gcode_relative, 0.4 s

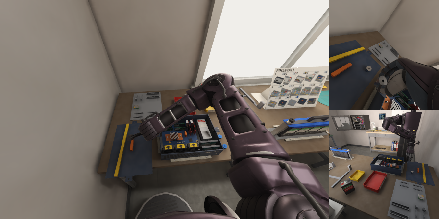R 447 1 141, 0 0 -100, 100 -1 0, 18, tips 12 24 104, 21 53 105, 5 55 105, -8 35 47, -18 35 43. Base. Head -12 48. Camera 129 -18 662, 65 -14 -74, -21 -98 0

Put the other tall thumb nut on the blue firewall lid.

G91 G1 X-3.6 Y36.9 Z-61.0 A-0.1 B0.1 C-4.7 S3.2
